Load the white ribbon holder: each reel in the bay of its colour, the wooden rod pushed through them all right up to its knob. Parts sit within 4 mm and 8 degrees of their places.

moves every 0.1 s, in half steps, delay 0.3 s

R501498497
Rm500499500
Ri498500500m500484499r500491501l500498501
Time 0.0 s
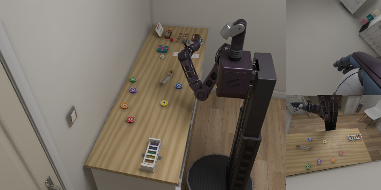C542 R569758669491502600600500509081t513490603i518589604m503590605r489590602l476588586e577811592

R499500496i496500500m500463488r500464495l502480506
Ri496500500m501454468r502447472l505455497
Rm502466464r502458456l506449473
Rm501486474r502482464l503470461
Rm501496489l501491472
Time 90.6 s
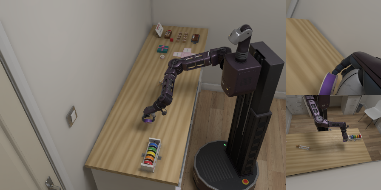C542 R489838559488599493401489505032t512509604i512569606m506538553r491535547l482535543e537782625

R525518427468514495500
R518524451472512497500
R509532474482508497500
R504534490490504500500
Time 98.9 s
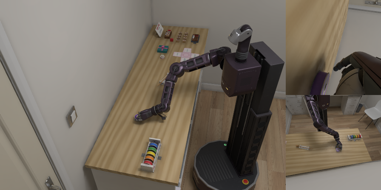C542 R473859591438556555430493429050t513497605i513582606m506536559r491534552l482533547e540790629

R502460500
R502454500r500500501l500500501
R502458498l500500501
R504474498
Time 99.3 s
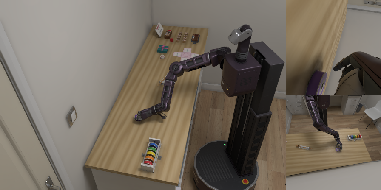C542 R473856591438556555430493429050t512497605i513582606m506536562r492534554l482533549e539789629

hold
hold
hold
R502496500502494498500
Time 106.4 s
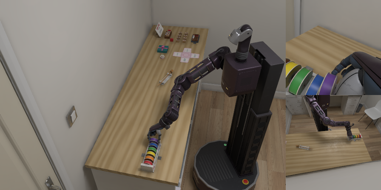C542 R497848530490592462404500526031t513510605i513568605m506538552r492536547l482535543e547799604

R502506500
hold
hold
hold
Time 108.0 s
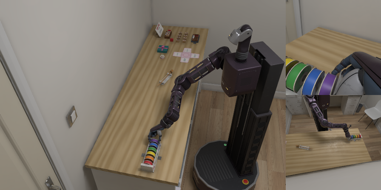C542 R497853532487586450403500525031t513510605i513568605m506538552r492536547l482535543e548804611

Rt500499500i500501500
Rt500497500i500503500
Rt500495500i500505500
Rt500488500i500512500m500499504r500500501l500499503
Rt500490500i500510500m500500505r500498505
Rm500500505r500499504l501498505
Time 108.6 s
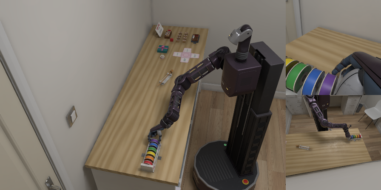C542 R497853532487586450403500525035t513507605i513571606m506538552r492536547l482535543e548804611

Rt500499500m500500505l500500503
Rr500498503l500500501
R502496500m500499503r500498503l500500501
R502484500m500499502
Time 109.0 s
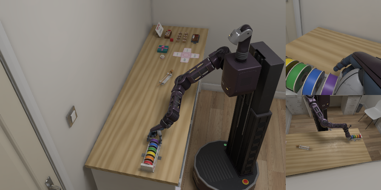C542 R497853532487586450403500525051t513497605i513581606m506538558r492535551l482533547e548804611

R502468498r500501502l501499502
R504454498
R504446498l500500501
R502446500l500500501e484472507
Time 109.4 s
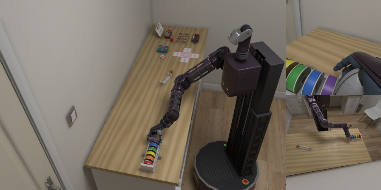C542 R497851532487586450403500525050t513497605i513582606m506537562r492533554l482534548e547804612

R500452500
R500470500
hold
hold
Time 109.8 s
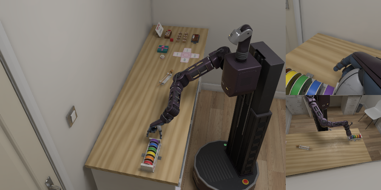C542 R497841532487586450403500525050t513497605i513582606m506537562r492534555l482533550e545799613

hold
Rt499500500m500500501
Rt499498500i502502500m499501510
Rt500496499i504505499m498508527
Rt500494499i506506499m499532539
Rt500494499i505505499m500550531
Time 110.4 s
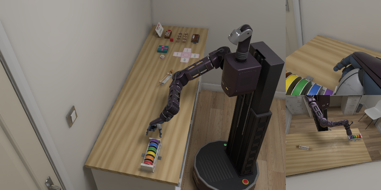C542 R497838532487586450403500525050t513497605i513582606m506536563r492534555l482533550e544797614

Rm502538514
Rm502524502
Rm501509499
Rm500505499
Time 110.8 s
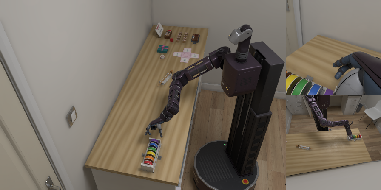C542 R497838532487586450403500525079t513490603i519589604m504575606r492534555l482533550e544797614

hold
R506494508502500498500t500517501i500488501m500489500
R509488528504502494500m500488500
R514484555504504492500t500514501i500488500m500488500
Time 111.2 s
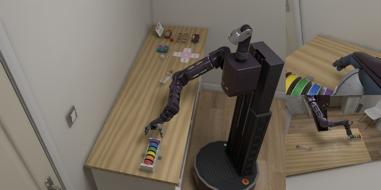C542 R497838532487586450403500525081t513489603i520589604m505589605r492534555l482533550e544797614

R516486579504506492500t500505500i500490500m500488500e489492574
R520490597502506492500t500504500i500501500m500499500e484472591
R523492605502504492500t500511499i500498500m500498500r500500499l500500499e483450599
R523494609504504492500t500502500i500500499m500499500r499500500l501500500e487436600
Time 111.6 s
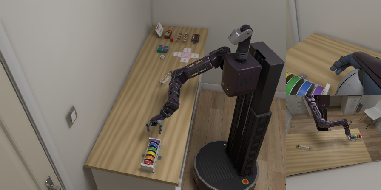C542 R499836540489587452404503527057t513506605i520575605m505576605r492534555l482533550e543797619

R525496609504504490500t500506500i500495500m500494500r500500499l500500499e496434596
R525498609504504490500t500498500r500500501l500500501e510452597
R525498609504504490500t500504499i500497500m500498499r500501500l500499500e523470599
R523500607504504492500t500497500i500498500m500499500r500500501l500500501e534482598
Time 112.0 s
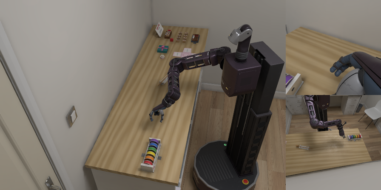C542 R503835562492589455405507531047t513512604i520572605m505572605r492534555l482533550e540788639

R523500607504504492500e540482594
R525502607504504492500e548482592
R523502607504504492500e556480593
R523502607502502494500e564478589
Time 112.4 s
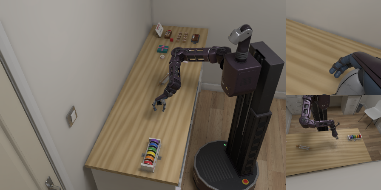C542 R508835585496590457407512534043t513513604i520568605m505568605r492534556l482533550e544781659

R523502607502502494500e570480583
R523502607504504492500e575484576
R523504607504504492500e579482570
R523504607504504494500e579474562
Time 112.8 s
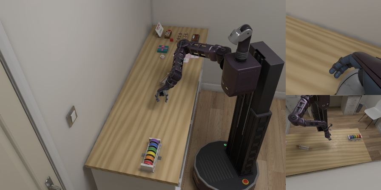C542 R513835607499591458408516536044t513511604i520568605m505568605r492534556l482533551e556777677

R523504607504504494500e582478554
R523504607504504494500e582476548
R523506607502504492500
R521506607502504492500
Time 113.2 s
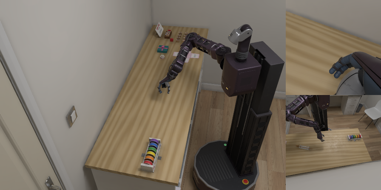C542 R518836630502592461410519539044t513511604i520568605m505568605r492534556l482533551e572773692

R521506605504504494500
R521506607504502494500
R521508607504504494500
R523510607504504492500
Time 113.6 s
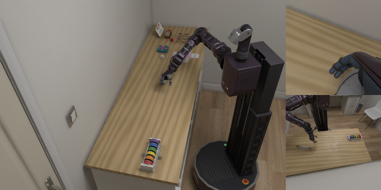C542 R523838653506592462412523542044t513511604i520568605m505568605r492534556l482533551e588768700

R523510605504504492500
R521510605504504492500e532492505
R519512605504504494500e526498503
R521514605504504492500
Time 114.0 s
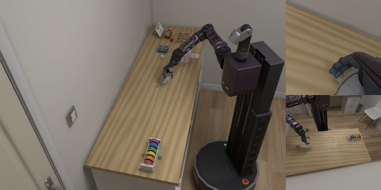C542 R528839676510593464414526545044t513511604i520568605m505568605r492534556l482533551e600764703

R521516605504504492500
R521518599504504492500
R518522591504504492500
R514526577504504492500
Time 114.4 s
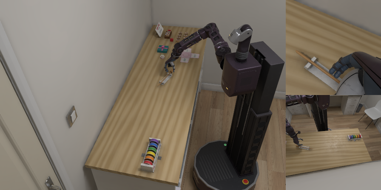C542 R533842698513593466417530548044t513511604i520568605m505568605r492534556l482533551e606763704

R509530556504504492500
R507524532504502494500
R503510512
R502502500502500498500
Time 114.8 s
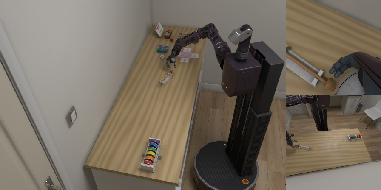C542 R537847717517593467421533551044t513511604i520568605m505568605r492534556l482533551e604764704

hold
hold
R498520494
R496540490
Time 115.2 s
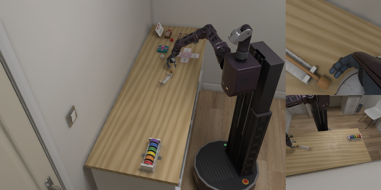C542 R538850720520593468422534552044t513511604i520568605m505568605r492534556l482533551e601765703

R498546492500502500500
R498538496
R500522498
hold
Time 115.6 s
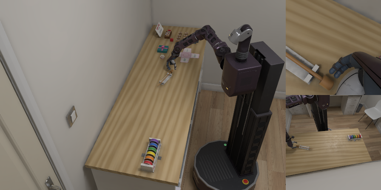C542 R537855719520593468422534552044t513511604i520568605m505568605r492534556l482533551e599766703

hold
hold
hold
hold
R498498494
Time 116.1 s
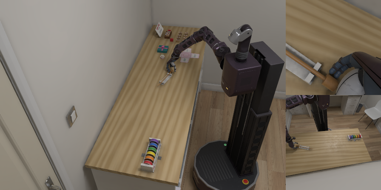C542 R537859719519593468422534553044t513511604i520568605m505568605r492534556l482533551e596768702

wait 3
Rt501511500i498495500m498496500
Rt500510501i500497501m497496501
Rt500510500i500497500m498496501
Rt501510500i500497501m499496501
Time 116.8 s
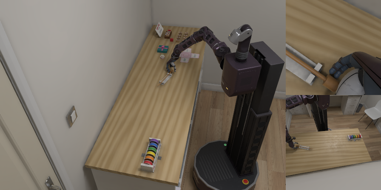C542 R537859719519593468422534553044t513511604i520568605m505568605r492534556l482533551e596768702

Rt502511499m500495500
Rt502510499i500497501m500495500
Rt502509499i500495500m500494500
Rt501512497i500494499m500494499
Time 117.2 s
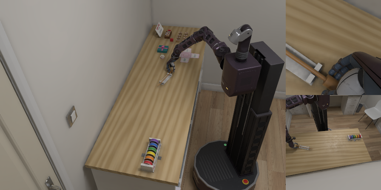C542 R537859719519593468422534553028t513523605i519564606m503563606r492534556l482533551e595768702

Rt501514496i499493499
Rt500515496i499492499
Rt499515495
Rt499515495
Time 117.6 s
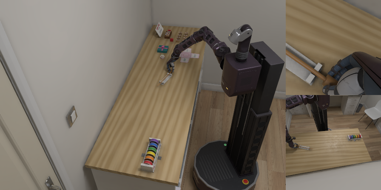C542 R537859719519593468422534553018t515530605i519560607m503560607r492534556l482533551e596768702

R500496498t498515495i500492498
R500478498
R500458496
R502436496
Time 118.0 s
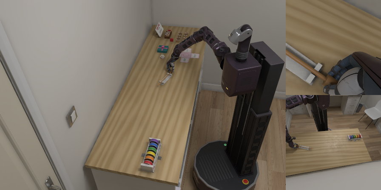C542 R537859719519593468422534553017t513531605i519560607m502561607r492534556l482533551e596768702

R502422496
R502422498
R500432498e532494505
R500458498e516502503
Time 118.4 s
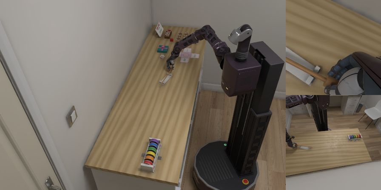C542 R537852719519593468422534553017t511531605i519560607m502561607r492534556l482533551e600766703

hold
hold
hold
hold
